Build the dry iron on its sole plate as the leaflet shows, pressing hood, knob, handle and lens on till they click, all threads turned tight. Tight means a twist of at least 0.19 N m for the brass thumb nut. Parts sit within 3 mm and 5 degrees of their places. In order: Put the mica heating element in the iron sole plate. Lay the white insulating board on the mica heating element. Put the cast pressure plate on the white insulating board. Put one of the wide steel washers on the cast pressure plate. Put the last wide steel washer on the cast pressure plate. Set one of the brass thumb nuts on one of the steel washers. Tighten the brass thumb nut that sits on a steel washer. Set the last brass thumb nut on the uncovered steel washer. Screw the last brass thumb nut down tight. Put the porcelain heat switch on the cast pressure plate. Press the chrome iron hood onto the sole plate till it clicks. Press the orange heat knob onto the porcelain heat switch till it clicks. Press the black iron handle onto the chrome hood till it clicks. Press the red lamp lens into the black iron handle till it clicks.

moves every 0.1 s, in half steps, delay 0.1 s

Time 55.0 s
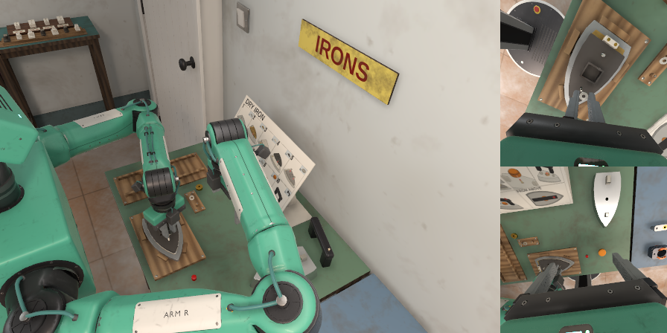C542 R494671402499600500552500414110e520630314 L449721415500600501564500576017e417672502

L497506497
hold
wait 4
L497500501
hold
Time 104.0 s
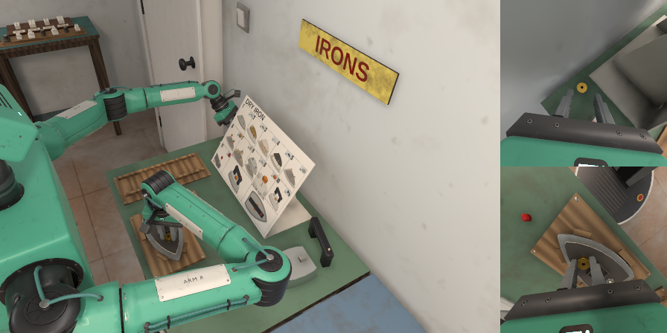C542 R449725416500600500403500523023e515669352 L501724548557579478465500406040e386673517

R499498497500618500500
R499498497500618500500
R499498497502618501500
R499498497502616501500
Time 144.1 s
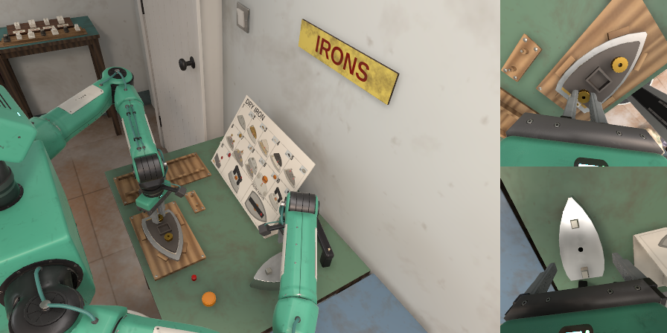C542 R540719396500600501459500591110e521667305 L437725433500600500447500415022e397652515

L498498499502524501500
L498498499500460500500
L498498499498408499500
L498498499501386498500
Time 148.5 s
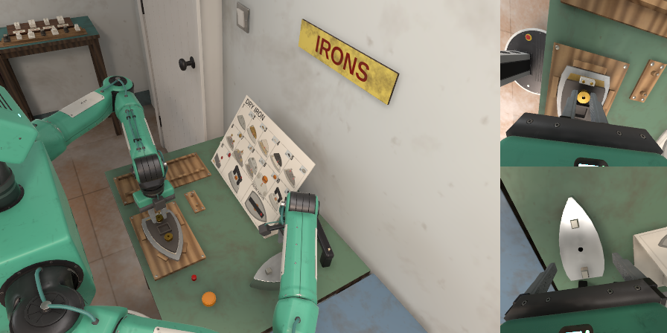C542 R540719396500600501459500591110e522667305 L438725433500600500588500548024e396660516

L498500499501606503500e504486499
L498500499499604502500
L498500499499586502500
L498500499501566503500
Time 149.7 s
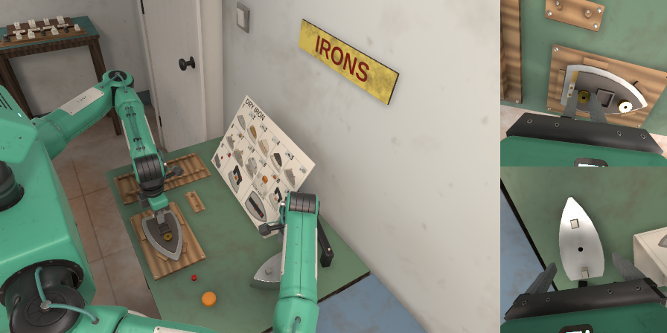C542 R540719396500600501459500591110e522667305 L438725433500600500557500418022e396655515

hold
hold
L500498500500498500511
hold
hold
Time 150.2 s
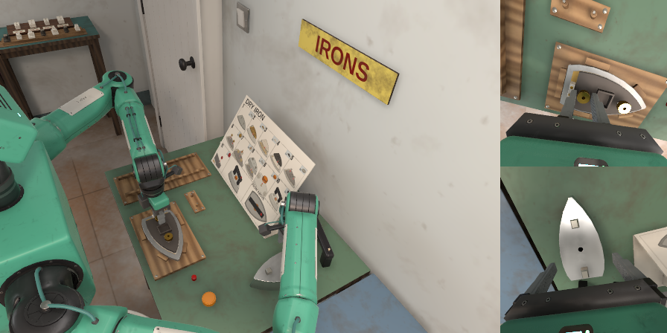C542 R540719396500600501459500591110e522667305 L438725434500600500560500420033e396655515

hold
L496498499
L496478499
L497450503
L496436526500494500500
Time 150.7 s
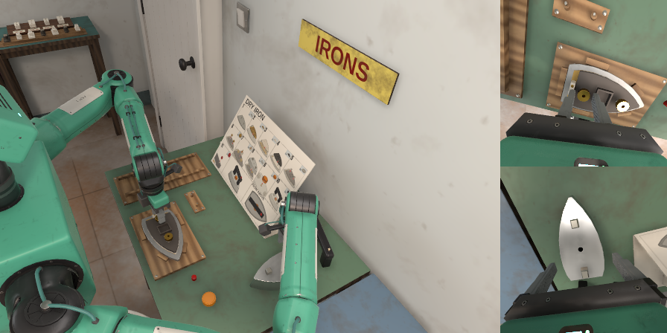C542 R540719396500600501459500591110e522667305 L438722434500600500560500420033e396654516

L491438554500488500512
L486454588500474500500
L484474613500458500500e377488527
L482490627500450500500e369498522
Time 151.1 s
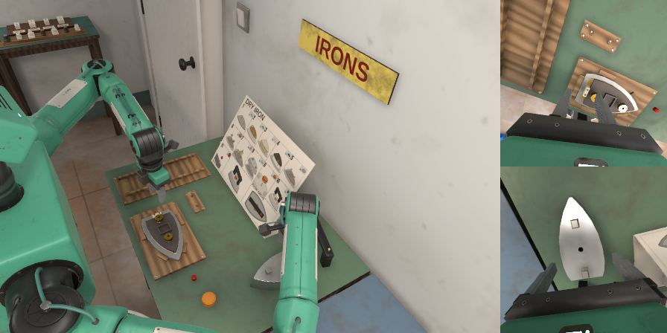C542 R540719396500600501459499591110e522667305 L436710448500600500571500430045e382648520

L483498629500452500500
L489502629502454501500
L500504630502454501500
L515502629502454501500
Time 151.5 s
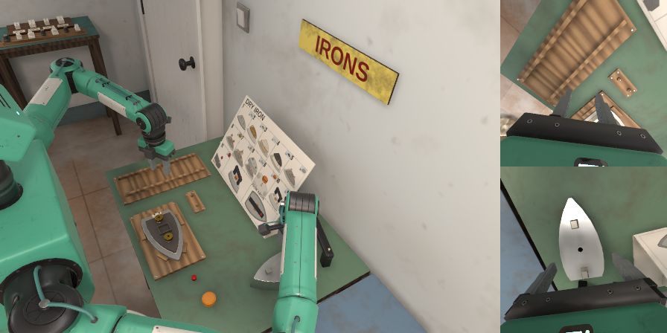C542 R540719396500600501459500591110e521667305 L434710477500600499592500460045e355649523

L526502626502452501500
L544502622503450499500e508496501
L560502614501450498500
L575500604502452501500
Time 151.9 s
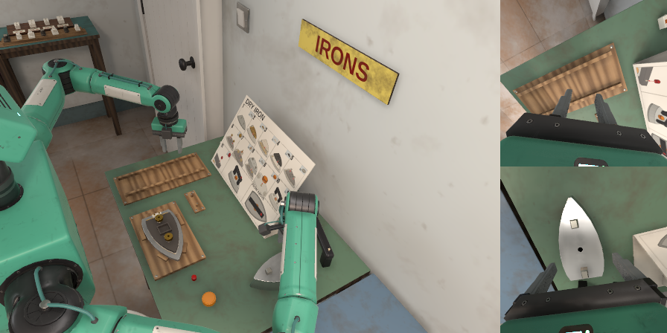C542 R540719396500600500459500591110e522667305 L441711505500600500600500496045e349650523

L589502596502452501500
L597502589503454499500e602498497
L604500582503456499500e608498491
L602506575503454499500e614504485
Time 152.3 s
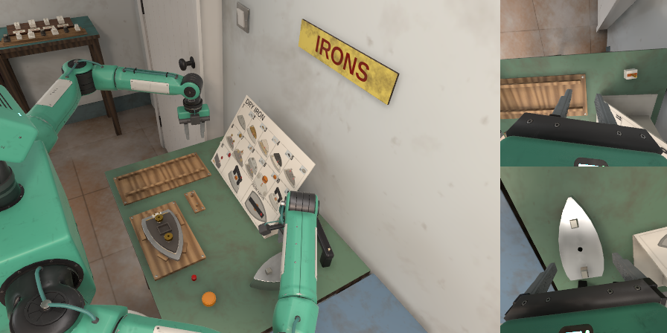C542 R540719397500600500459500591110e522667305 L460712527500600499595501531045e364650523

L597514570503452499500e619508478
L583522556503462499500
L563532539503476499500
L541542524
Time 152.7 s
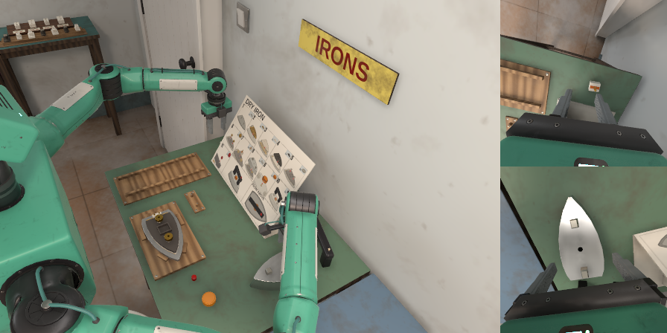C542 R540719396500600500459500591110e522667305 L479716541500600499581501559045e386651519

L523544512503498499500
L512530502
L505512497
hold
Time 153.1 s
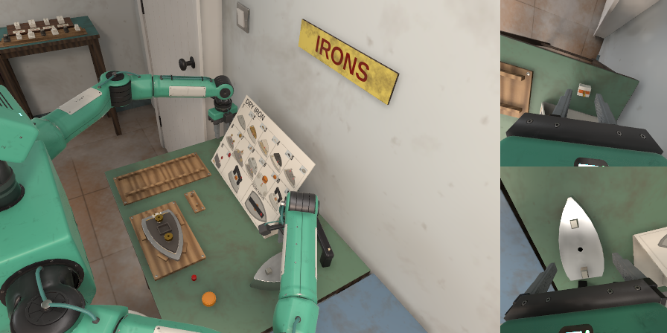C542 R540719396500600500459500591110e522667305 L483724545500600500579500561045e394656516

hold
hold
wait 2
L499496496
hold
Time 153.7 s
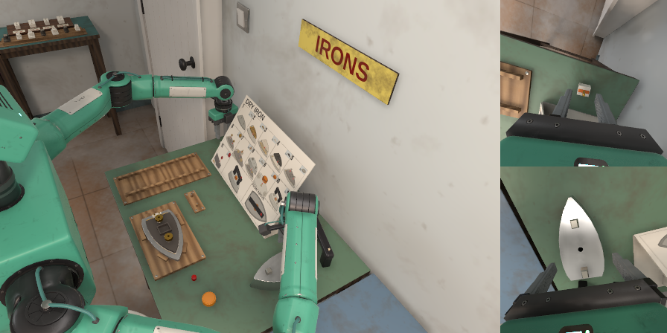C542 R540719396500600500459500591110e521667305 L483724544500600500579500561045e394656516

hold
hold
L501512498500502500500
L503524497500506500500
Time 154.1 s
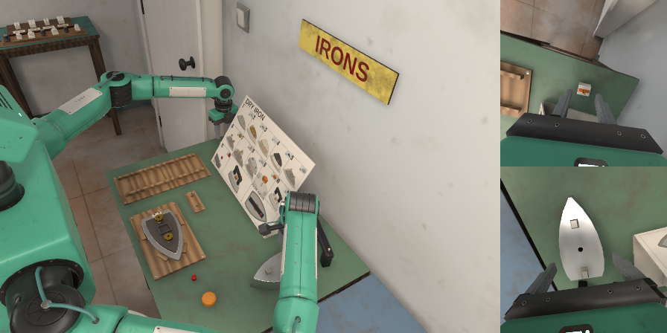C542 R540719396500600500459500591110e522667305 L484724544500600500580500561045e394656516

L503530497498508499500
L501528496498506499500
L499524497
L499518497
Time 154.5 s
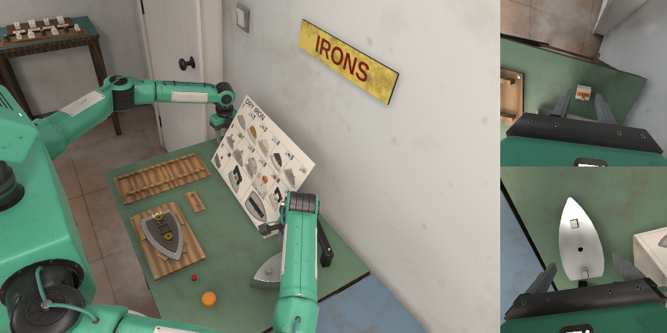C542 R540719396500600500459500591110e522667305 L485731544500600499582500557045e396659515

L499510497
L499502497
hold
L498498499502500501477
Le512496495
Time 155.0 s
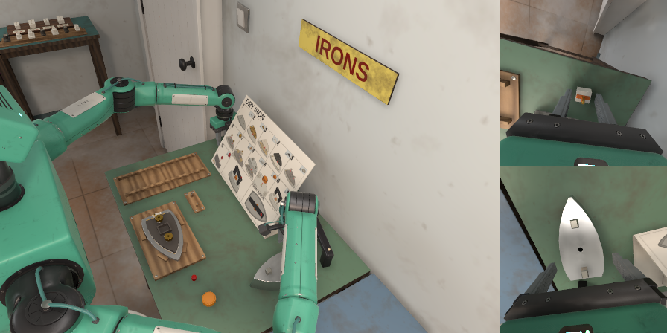C542 R540719396500600500459500591110e522667305 L485733544500600499582500557045e396661515

hold
hold
hold
hold
L497472497
